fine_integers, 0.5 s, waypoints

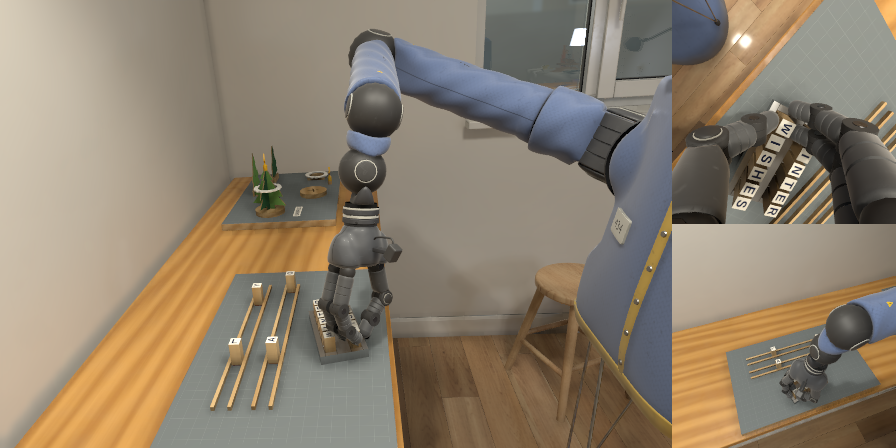R 588 3 71, 8 25 -97, 75 62 22, 10, tips 0 -17 176, 15 14 177, -15 17 179. Base. Camera 558 710 543, 7 -93 -37, -100 -5 -6
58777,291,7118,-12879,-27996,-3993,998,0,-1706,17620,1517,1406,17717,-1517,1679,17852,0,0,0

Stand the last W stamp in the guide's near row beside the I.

58577,281,6918,-12884,-28003,-4006,732,0,-1606,17620,1517,1457,17747,-1517,1479,17803,7,1,0
